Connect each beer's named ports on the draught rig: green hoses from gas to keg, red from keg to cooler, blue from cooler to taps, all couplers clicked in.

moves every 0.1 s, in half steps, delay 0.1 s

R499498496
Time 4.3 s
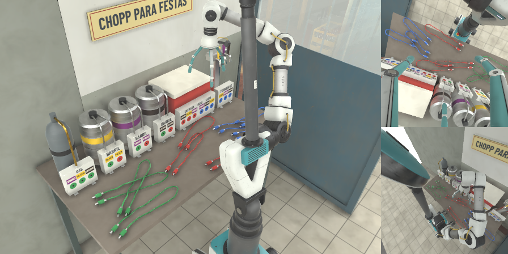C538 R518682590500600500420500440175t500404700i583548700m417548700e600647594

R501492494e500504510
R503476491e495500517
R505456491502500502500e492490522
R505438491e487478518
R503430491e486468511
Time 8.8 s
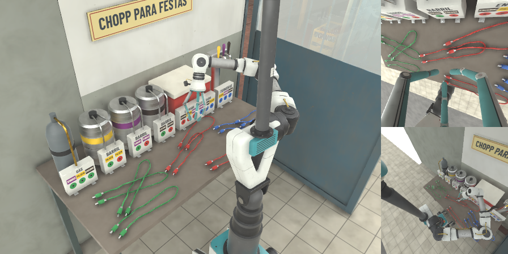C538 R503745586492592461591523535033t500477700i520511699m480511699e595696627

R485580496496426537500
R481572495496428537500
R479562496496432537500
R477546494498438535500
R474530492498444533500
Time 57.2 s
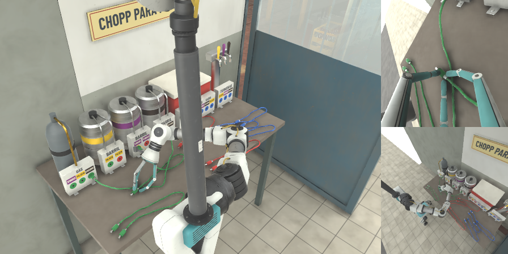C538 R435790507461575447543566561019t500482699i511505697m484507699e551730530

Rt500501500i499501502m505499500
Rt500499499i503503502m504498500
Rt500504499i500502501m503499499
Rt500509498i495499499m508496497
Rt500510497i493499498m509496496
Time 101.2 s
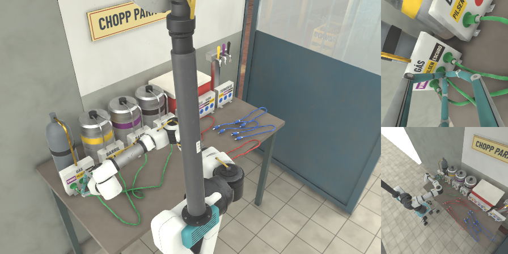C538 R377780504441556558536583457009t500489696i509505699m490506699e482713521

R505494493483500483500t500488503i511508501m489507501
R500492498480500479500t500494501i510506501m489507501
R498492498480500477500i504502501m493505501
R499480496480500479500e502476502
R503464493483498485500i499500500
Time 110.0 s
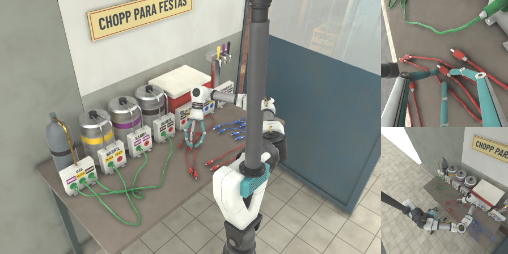C538 R500788585488586450520552583033t500477699i520512699m480511699e589721580

R503474516
R503474516
R501476516
hold
R501490504
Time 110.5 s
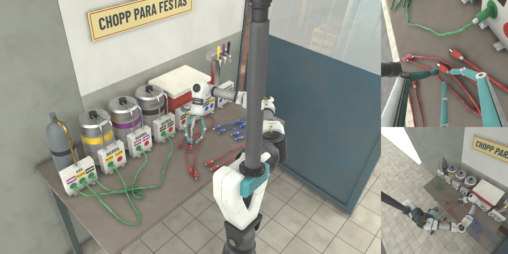C538 R501783588488586450520552583034t500477699i521512699m480511699e588719580

hold
hold
hold
R497502492498504500500t500502500i498499500m502499500
R496508489494508501500t500503499i496498499m504498499
R495512485490512502500t500507498i490495497m509495497
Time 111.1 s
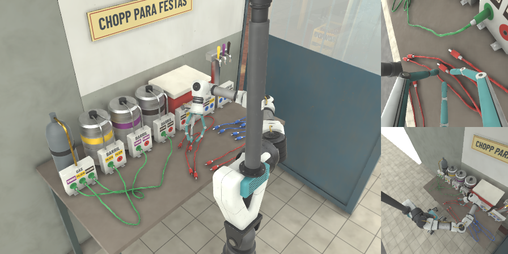C538 R501782589488586450521552583033t500477699i520512699m480511699e587719580

R495514485489514504500t500500501i499499500m501500500
R495518483489514504500t500503500i496498500m503498500
R493520485490512504500t500498501i504502502m496503502
R496528487492508503500
R497530492
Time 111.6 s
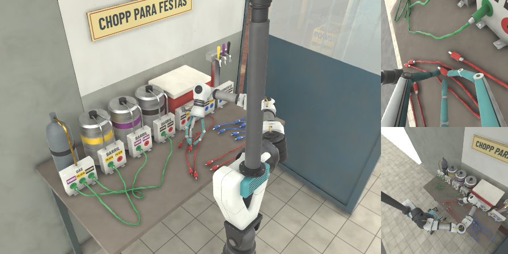C538 R499785586481581445527558577022t500482699i514508699m485508698e590722579

R499532496
R499526496t500499500
hold
R501512494
R501510494t500502500i499502501m502499500e496498501
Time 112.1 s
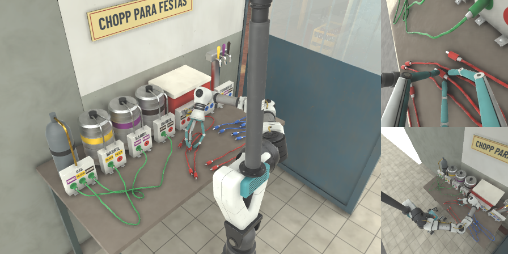C538 R498790586479580444527560575027t500479699i516507698m482510699e590725579

Rt500504500i497501501m504498500
Rt500504500
Rt500504500m503499500
Rt500499500i497502501m503499500
Rm503498500
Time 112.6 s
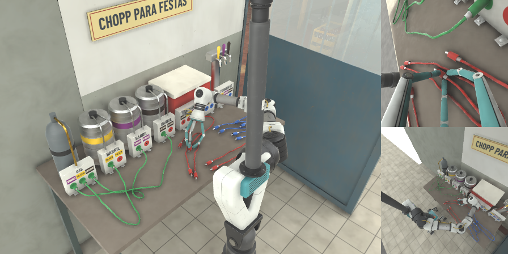C538 R498790586478580444527560575020t500482699i514505698m486508699e590724579

Ri497502501m503498500
Ri497502501m503498500
Rm499501500
Ri496502501
hold
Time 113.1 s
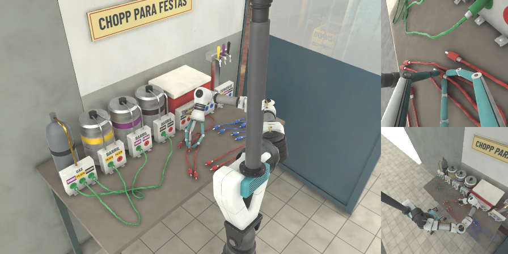C538 R498790586478580444527560575017t500481699i513503698m489506699e590724579

Ri496502501
Ri496502501
Ri495502501
Ri495501500
Rt500501500i497503500m501500500
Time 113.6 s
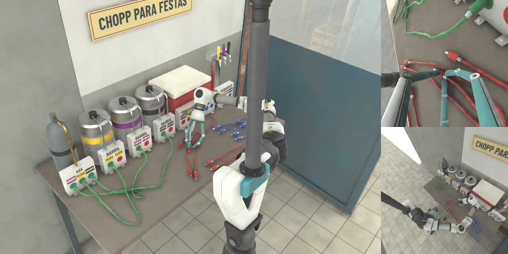C538 R498790586479580444527560575016t500481699i511502699m488507699e590724579

Rt500505499i492500498m506497499
Rt500507498i490499497m508496497
Rt500507498m508496497
Rt500507498i490498497
hold
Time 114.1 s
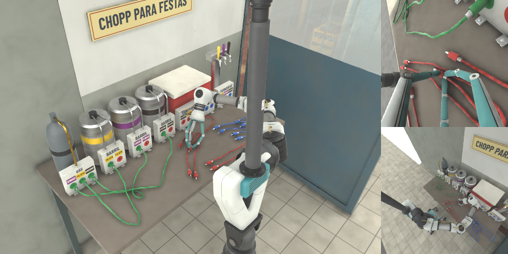C538 R498790585479580444527560575013t500482699i509502699m490506699e590724579

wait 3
R503498493
R503492491
R505490483
R506490475i491498497
R507492468t500501500i496501499m503498499
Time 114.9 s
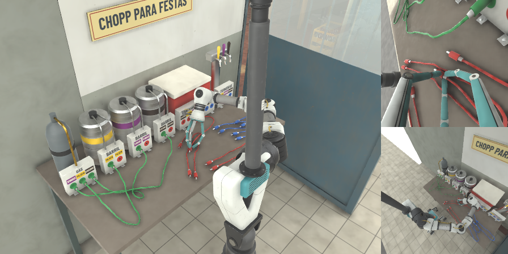C538 R499790585479580444527560575011t500485698i509502699m490506699e590724579

R507492470t500495501i505506500m496502500
R505490483t500491502i511509501m491505501
R503484493i512509501m491505501
R503480504502500498500i507505500
R503476508506500497500t500499500i502502500m498501500
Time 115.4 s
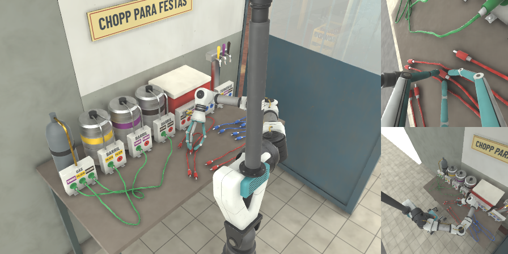C538 R500788580479580444527560575030t500478700i518510700m482510700e594723579

R504474511510500496500
R504474513511500496500
R504474513511500496500
R504476513511500496500
hold
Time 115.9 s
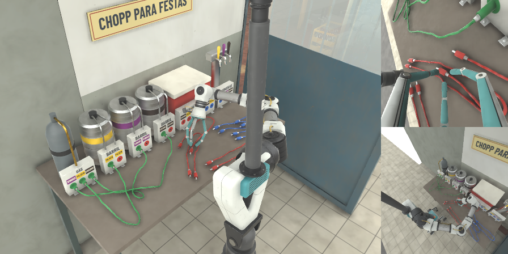C538 R501784584481584449529555579034t500477700i520512699m480512700e594720579

hold
hold
R500498498502500500500
hold
hold
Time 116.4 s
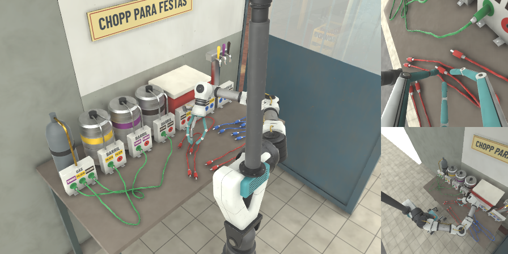C538 R501782585482586452529552580034t500477700i520512699m480512700e594719579

hold
R497510482500498500500
R493524469500496500500
R492538467500494500500
R494542475
R498540486
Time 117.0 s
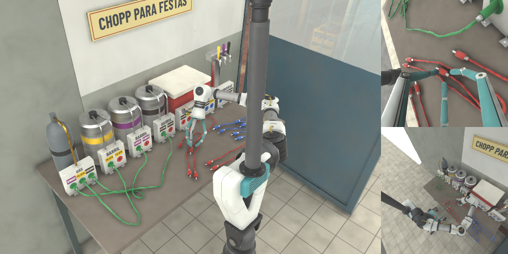C538 R500785582483586451528551581034t500477700i520512699m480512700e594720579

R499532492
R499520496
hold
Rt500506500i498500502m505498500
Ri498501502
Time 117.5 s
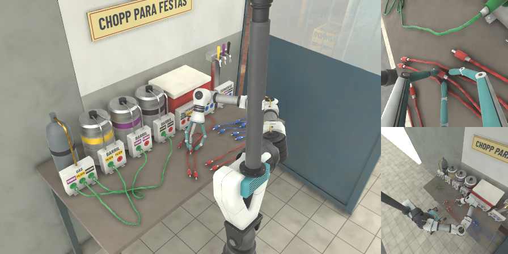C538 R500790581483586452527551582032t500477700i519509698m480510699e594722579

Rt500506500i498501502
Rt500501499i497501501m504498500
Ri497500501m504498500
Ri496500501m504498500
Rm504498500
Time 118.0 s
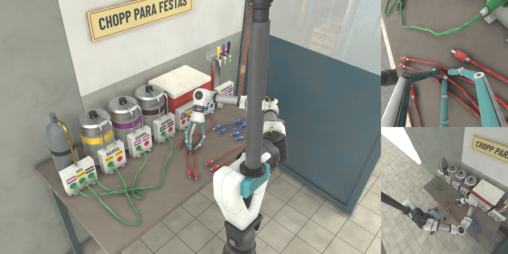C538 R499790581482586452527551581023t500480699i517507698m487508699e593722579

Rt500499500i496501501m504497500
Ri496501501m500500499
Ri495501501m499500500
hold
Ri495502501
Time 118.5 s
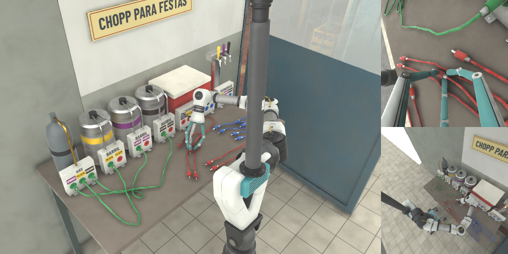C538 R499790581482586452527551581020t500478699i514504699m489507699e593722579

Ri495501501
Ri494501500
Ri494501500
Ri494501500
Rt500501500i496502500m503499499
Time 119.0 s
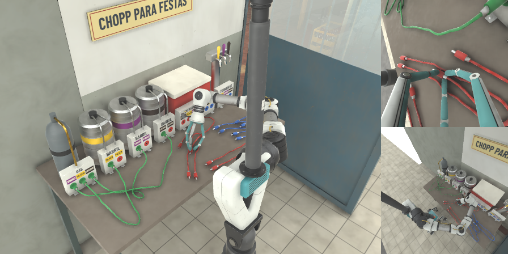C538 R499790581483586451527552581018t500478699i511502699m488506700e593722579

Rt500506498i491500497m508496497
Rt500507498i490499496m510495496
hold
Rm508495497
hold
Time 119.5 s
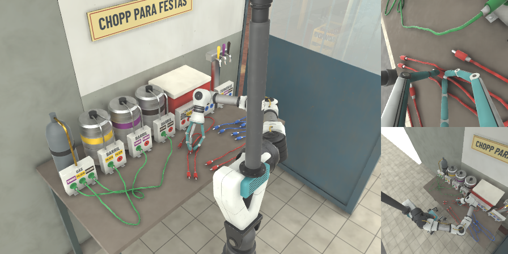C538 R500790581483585451527552581016t500479699i510502698m490506699e593722579

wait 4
R503500493
R503494491
R499492482
R496492474i491498498
R493492471t500501500i496501499m504498498
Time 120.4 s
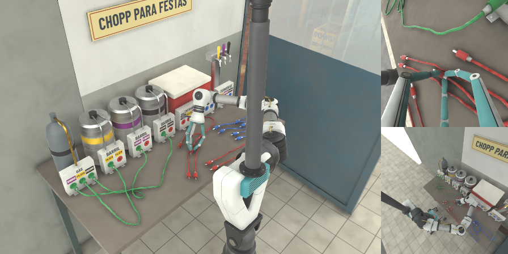C538 R500790580483586451527552581014t500482698i509502698m490506699e593722579

R494492477t500497501i505506501m496502500
R496488487t500494502i511510501m491506501
R499484496i511509501m490506501
R503480506m494504500
R504476511i502501500m498501500
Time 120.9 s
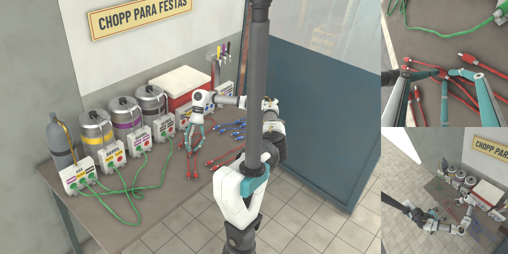C538 R499788576484586451527551581031t500477700i518511700m482511700e594722579

R507474515
R507474515
R507476515
R505478515
R504484511
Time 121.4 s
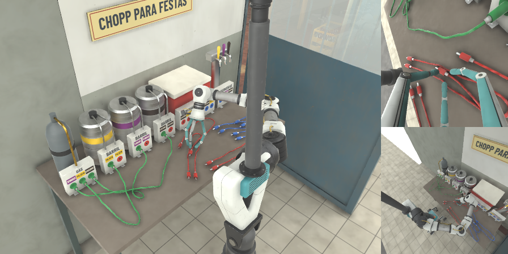C538 R500784580483586451527551581034t500477700i521512700m480512700e594720579

hold
hold
hold
hold
R497500484506496497500
R493502473513492496500
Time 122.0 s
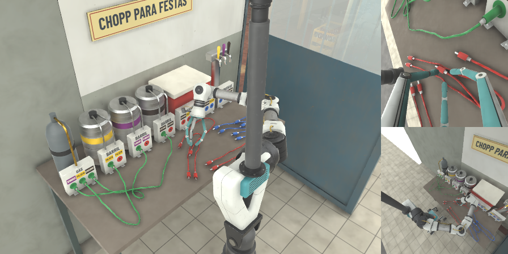C538 R500782581484586451527552581034t500477700i521512700m480512700e594719579

R489506457523488494500
R485508448527486493500e489482504
R485508448527486493500
R488510453523488494500
R490518465517490495500
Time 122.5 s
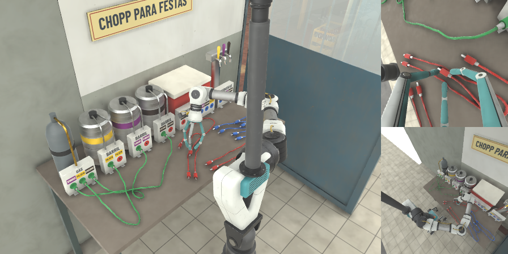C538 R499784575490592463522539589034t500477700i521512700m480512700e592717580

R498526478
R512524486
R529518489502500500500
R541508489
R547502488
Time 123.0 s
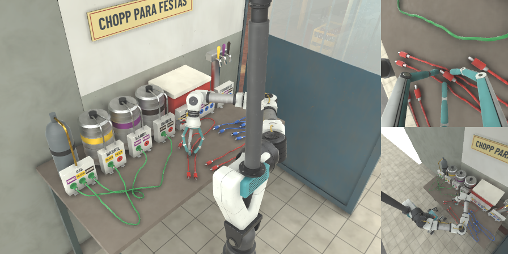C538 R499788571494595469519531593034t500477700i521512700m480512700e592717580

R547500488
R547498488
R537498490
R523498492
R497498496
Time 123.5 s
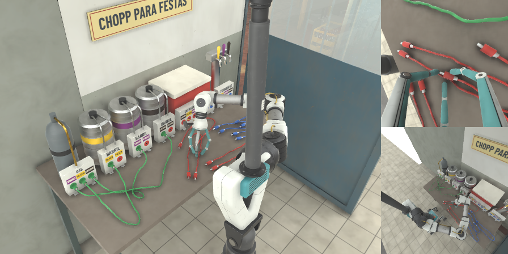C538 R509789569494595470520531593034t500477700i521512700m480512700e601716578

R476498502
R461496507
R459490507
R475476506500500500500
R495464507496500501500
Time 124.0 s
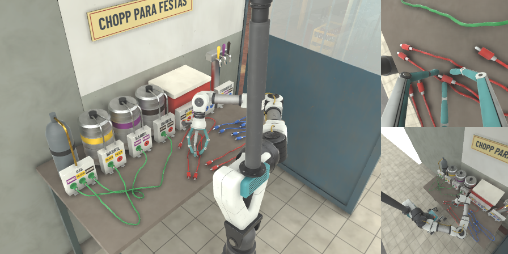C538 R505788570494595470520531593034t500477700i521512700m480512700e597717579

R510466521489500504500
R514476536479500506500
R512486547473500507500
R510492547472500505500
R509494539476500504500
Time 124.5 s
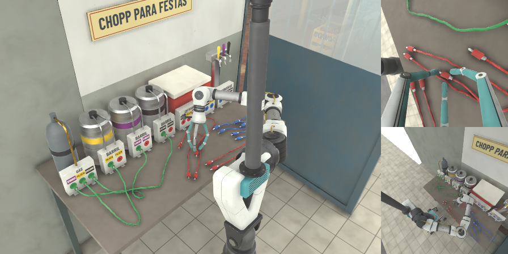C538 R505783574492592461519540590034t500477700i521512700m480512700e597717579

R507494529482500503500
hold
R501498506
hold
R500498498500500500500
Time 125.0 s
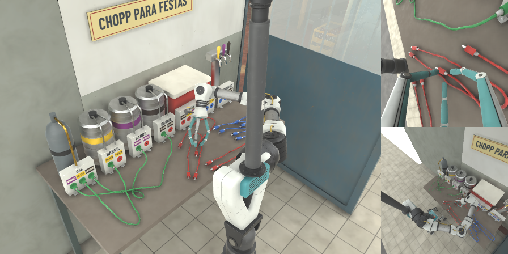C538 R506782580490586450518551584034t500477700i521512700m480512700e595719579

hold
hold
R497502492498494500500t500503499i497499499m503498499
R494508489494488501500t500507498i492495498m508495498
R491514483492482501500t500502500i498499500m502499500
R493516483490480502500t500498501i501501501m498501501
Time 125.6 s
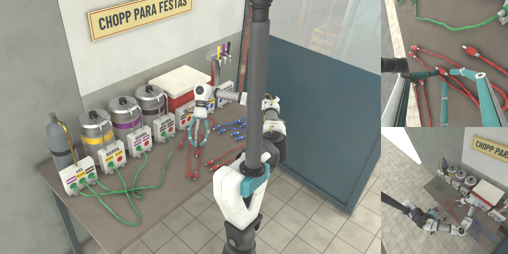C538 R506782579491585448515552584027t500480699i517510699m483510699e594719579

R493516483492482501500
R493518483492484501500
R494526487
R496532490498492500500
R499532496e490508500
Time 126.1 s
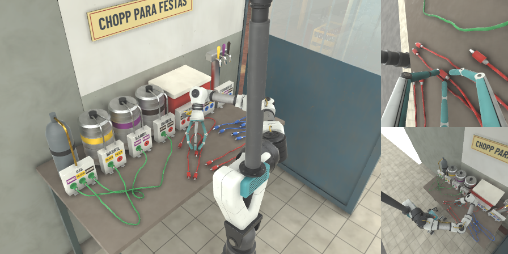C538 R505786576497582443505558582030t500479700i518511700m481511700e588722579

R499526496500498500500t500503500i498498500m503499500
R502516498t500505500i496497500m504498500
Rt500505500i496498500m505499500
R503508495t500501500i496499501m504500501
R505508495i495499500m500502500
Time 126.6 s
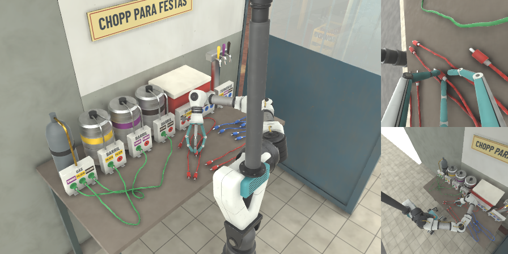C538 R505790576497581442503558581023t500481700i515507699m484507699e587723579

R507508495i495499500
R507506495i495498500
R507506495t500501500i496498500
Ri496498500
Rt500504499i497499499m501501501
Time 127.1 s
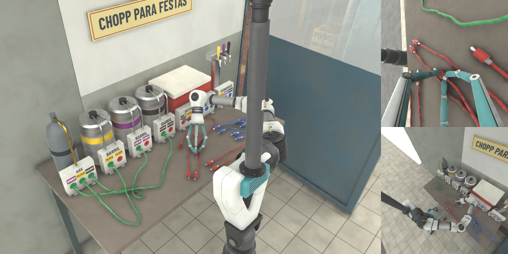C538 R505790576497581442503558581018t500479700i508505700m486507698e588723579

Rt500508498i492496497m506498499
Rt500509497i491495496m507497498
hold
hold
hold
R504476499502504500500
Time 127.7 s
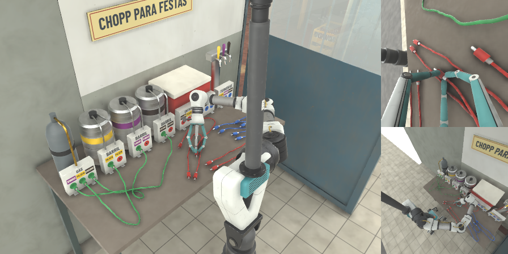C538 R506790576497581442503559581015t500481699i507504699m487506698e588723579

R507446503502510500500
R510420512502526500500m507498498
R514410520502540500500i491497496m510496497
R519416527500556500500t500503499i489497495m511495496
R520424535500564500500t500504499i487497495m513494495
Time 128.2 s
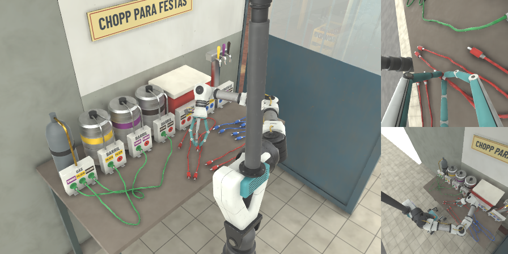C538 R507779578489582443516558580010t500486698i506502698m487506698e594720579

R523444539498570500500i487498495
R523464541498572500500
R526484542498572502500i487499495
R524494543498572502500
R524498543498572502500i486500496
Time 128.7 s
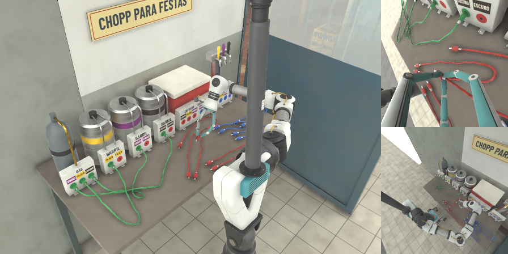C538 R510770588463581455551558563009t500487697i505502698m487506698e612715575

R524500543498572502500m512495496
R524500543498572502500i486501495
R521500541500572502500
R521500539500572502500
R519498539500572502500t500502500
